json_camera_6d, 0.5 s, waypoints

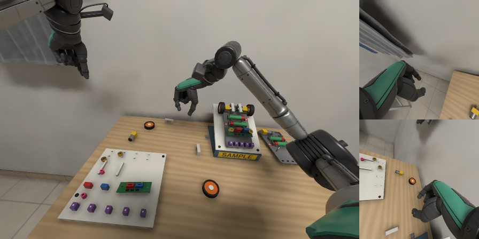R 18 -35 465, -5 81 58, -78 -39 48, 19, tips 15 23 124, 15 71 126, 6 43 74, -10 41 66, -21 39 59. L -330 -160 440, -6 81 58, 74 43 -52, 12, tips 15 -28 124, 15 -66 125, 6 -44 74, -10 -40 66, -21 -39 59. Base. Head -20 26. Camera 1267, 6 -81 -58
{"right": {"position": [0.018, -0.035, 0.465], "rotation": [-0.619, 0.435, -0.654, -0.784, -0.394, 0.480], "gripper": 0.019, "thumb": [0.015, 0.023, 0.124], "index": [0.015, 0.071, 0.126], "middle": [0.006, 0.043, 0.074], "ring": [-0.010, 0.041, 0.066], "little": [-0.021, 0.039, 0.059]}, "left": {"position": [-0.330, -0.160, 0.440], "rotation": [0.670, -0.398, 0.627, 0.740, 0.425, -0.521], "gripper": 0.012, "thumb": [0.015, -0.028, 0.124], "index": [0.015, -0.066, 0.125], "middle": [0.006, -0.044, 0.074], "ring": [-0.010, -0.040, 0.066], "little": [-0.021, -0.039, 0.059]}, "base": [0.000, 0.000, 0.000], "head": [-0.356, 0.453]}

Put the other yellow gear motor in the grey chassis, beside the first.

{"right": {"position": [-0.163, 0.002, 0.522], "rotation": [-0.316, 0.534, -0.785, -0.947, -0.230, 0.224], "gripper": 0.020, "thumb": [0.015, 0.022, 0.124], "index": [0.015, 0.072, 0.126], "middle": [0.006, 0.044, 0.075], "ring": [-0.010, 0.041, 0.066], "little": [-0.021, 0.039, 0.058]}, "left": {"position": [-0.330, -0.160, 0.440], "rotation": [0.670, -0.398, 0.627, 0.740, 0.424, -0.521], "gripper": 0.012, "thumb": [0.015, -0.028, 0.124], "index": [0.015, -0.066, 0.125], "middle": [0.006, -0.044, 0.074], "ring": [-0.010, -0.040, 0.065], "little": [-0.021, -0.040, 0.059]}, "base": [0.000, 0.000, 0.000], "head": [-0.356, 0.453]}
